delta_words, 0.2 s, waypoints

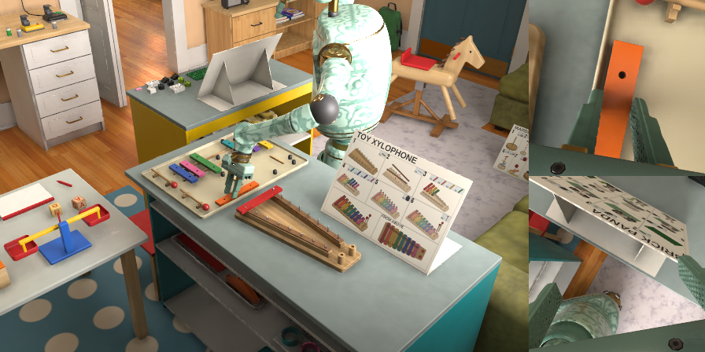R 63 745 2485, -41 91 5, 10 -1 99, 110. L -114 1094 1564, -26 94 -23, -68 -1 73, 27. Base. Camera 1127, 0 55 84, 100 0 0

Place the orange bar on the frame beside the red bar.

R right 1 up 2 away 1 tipaway 0 L right 9 up 37 near 9 tipaway 0 close 27 B500500500
